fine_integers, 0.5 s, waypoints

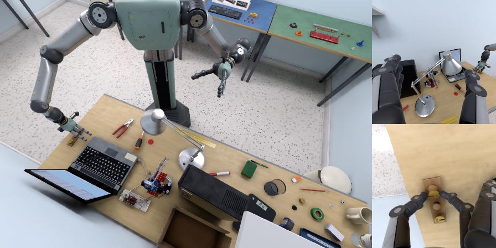R 428 -575 26, -2 3 -100, 54 84 1, 23, tips 0 -22 145, 23 99 132, 0 19 147, -23 99 132. L 482 245 494, 67 -73 -7, -74 -66 -13, 126, tips 0 76 145, 23 -74 147, 0 -74 147, -23 -74 147. Base. Camera 997 87 1073, -48 7 -88, 9 100 3
42808,-57544,2594,-8674,-29862,-318,2322,0,-2156,14476,2303,9892,13243,0,1936,14674,-2303,9901,13237,48238,24529,49430,17835,-9326,17622,12610,0,7576,14485,2303,-7410,14652,0,-7410,14652,-2303,-7410,14652,0,0,0

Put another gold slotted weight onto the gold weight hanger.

42813,-57532,2581,-8673,-29862,-321,657,0,-1712,14275,2303,9155,13832,0,1137,14376,-2303,9053,13830,48250,24540,49422,17824,-9325,17633,12610,0,7576,14485,2303,-7410,14652,0,-7410,14652,-2303,-7410,14652,1,-7,1
